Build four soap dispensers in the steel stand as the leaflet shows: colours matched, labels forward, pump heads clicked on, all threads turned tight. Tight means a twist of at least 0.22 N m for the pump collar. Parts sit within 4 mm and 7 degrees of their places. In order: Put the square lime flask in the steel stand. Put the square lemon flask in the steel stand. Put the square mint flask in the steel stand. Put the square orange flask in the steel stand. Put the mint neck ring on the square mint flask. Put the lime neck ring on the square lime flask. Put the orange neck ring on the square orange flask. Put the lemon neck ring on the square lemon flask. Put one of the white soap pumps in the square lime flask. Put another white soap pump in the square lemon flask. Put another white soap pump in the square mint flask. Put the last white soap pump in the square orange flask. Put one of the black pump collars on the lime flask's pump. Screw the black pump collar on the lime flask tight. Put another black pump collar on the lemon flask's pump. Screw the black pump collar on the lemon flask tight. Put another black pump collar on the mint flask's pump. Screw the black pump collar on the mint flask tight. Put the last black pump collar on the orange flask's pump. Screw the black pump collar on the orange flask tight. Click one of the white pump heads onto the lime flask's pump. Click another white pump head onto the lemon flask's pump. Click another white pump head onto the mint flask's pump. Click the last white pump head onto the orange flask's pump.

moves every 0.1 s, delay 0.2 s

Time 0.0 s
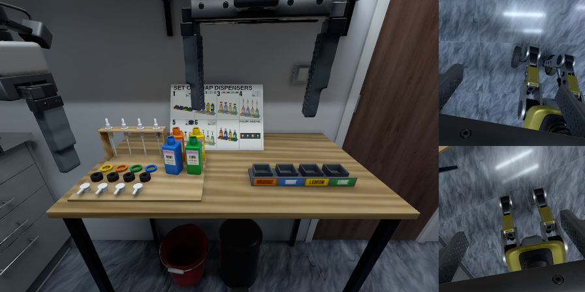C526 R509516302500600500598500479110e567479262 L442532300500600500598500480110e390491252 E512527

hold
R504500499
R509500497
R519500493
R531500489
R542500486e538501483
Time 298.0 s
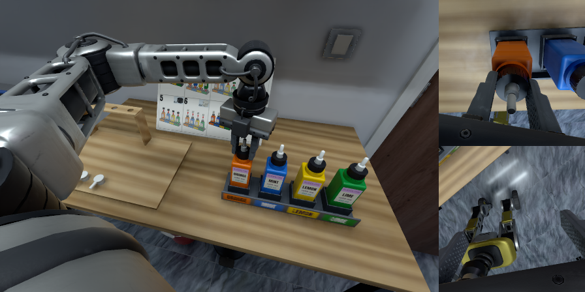C541 R583511251500600500580500440110e605486190 L515584334500600499587500450034e443533337 E537542

L500500500500499500500
hold
hold
hold
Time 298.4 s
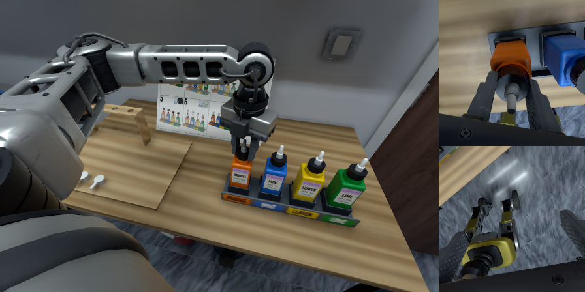C541 R583511251500600500580500440110e605486189 L515585334500600499584500446034e443532337 E537542

hold
L500500500500508500500
L500500500500516500500
L500500500500520500500
L500500500500520500500
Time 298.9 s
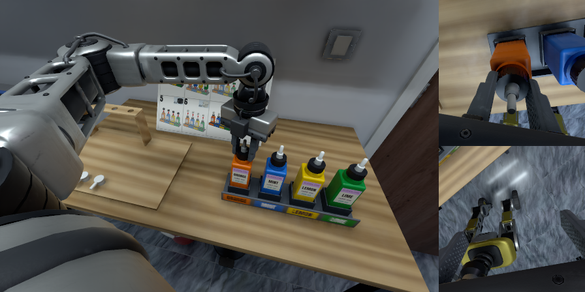C541 R583511251500600500580500440110e605486189 L515585334500600499580500440034e443532337 E537542

L500500500500513500500
hold
hold
L500500500500501500513
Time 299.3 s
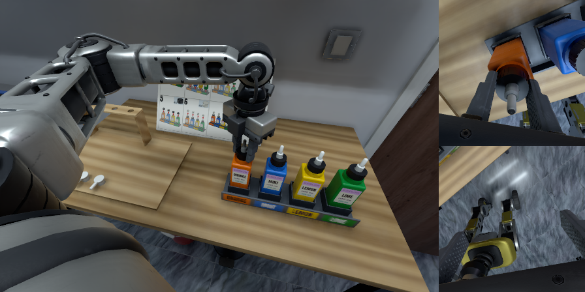C541 R583511251500600500580500440110e605486189 L515585334499600500565500424035e443533337 E537542

hold
hold
hold
L500499500
L500494500
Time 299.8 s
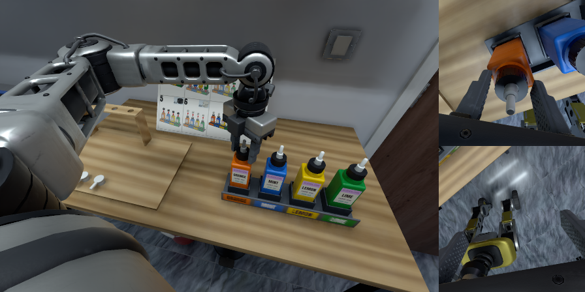C541 R583511251500600500580500440110e605486189 L515585334499600500565500424048e443533337 E537542

L500487500
L497477500500499500500
L492469500
L484470501500497500500
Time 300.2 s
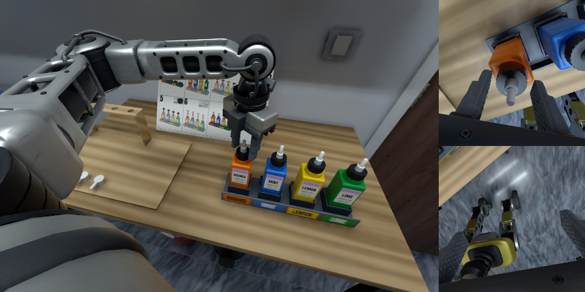C541 R583511251500600500580500440110e605486189 L515580334499600500565500424048e443532337 E537542

L475478501501495500500
L465489501502493499500
L458500501502491499500
L453508502502490499500
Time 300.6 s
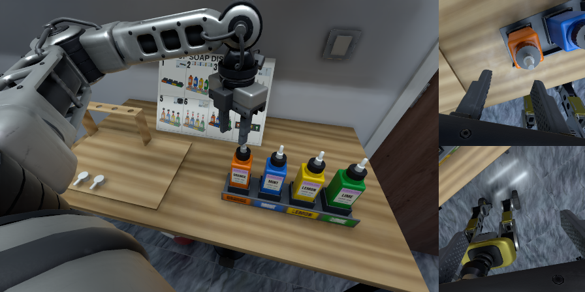C541 R583511251500600500580500440110e605486189 L508570334500600500568500427048e437528335 E537542

L451512502502489499495
L450515502502489499500
L450516502502490499500
L451517502502490499500
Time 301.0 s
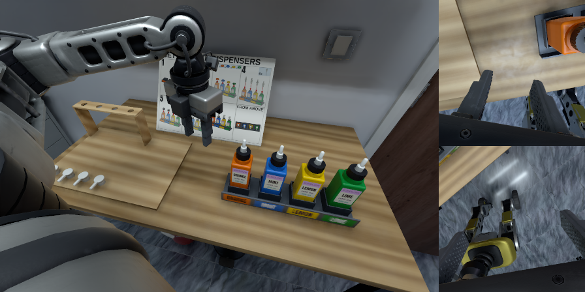C541 R583511251500600500580500440110e605486189 L485573335502600505580501440043e416530326 E537542

L452518502502490499500
L452519502502490499500e467502454
L452519502502490499500e471503453
L452520502502490499500e477501453
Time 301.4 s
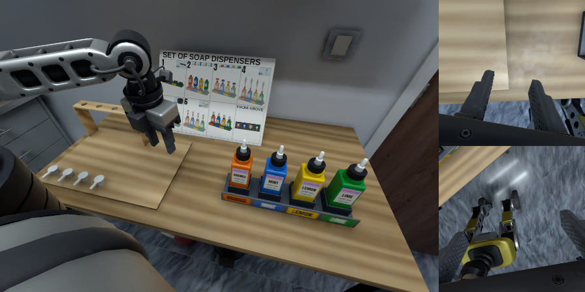C541 R583511251500600500580500440110e605486189 L463581336503600508588501453043e397531307 E537542

L453521502502490500500e481499455
R500500500 L453523501502490500500e486499458
L454524502502491499500e490499461
L454524502503491499500e493498464
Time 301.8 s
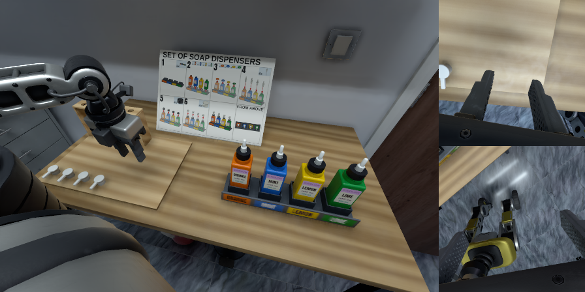C541 R583511251500600500580500440110e605486189 L445589337503599511594501465043e386532286 E537542

L454523502503490499500e496500470
L459521501502491499500e498500477
L465518501501493500500e498501483
L475513501501495500500
